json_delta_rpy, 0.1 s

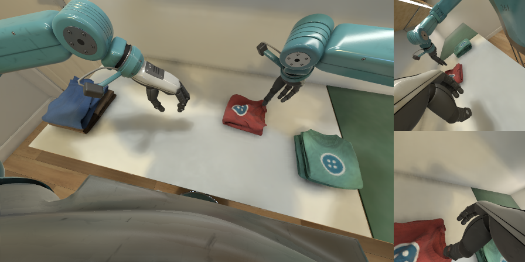R 539 -185 100, -9 11 -99, 60 -79 -14, 64, tips 15 7 125, 21 87 125, 4 86 125. L 400 140 142, 0 0 -100, -28 96 0, 37, tips 15 -21 124, 21 -73 125, 4 -73 125. Base. Head 12 62. Camera 179 13 452, 46 10 -88, 21 -98 0

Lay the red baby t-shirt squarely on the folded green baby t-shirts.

{"right": {"position": {"x": -1.7, "y": 0.9, "z": -1.6}, "rotation": {"roll": 0.2, "pitch": 0.0, "yaw": -3.0}}}
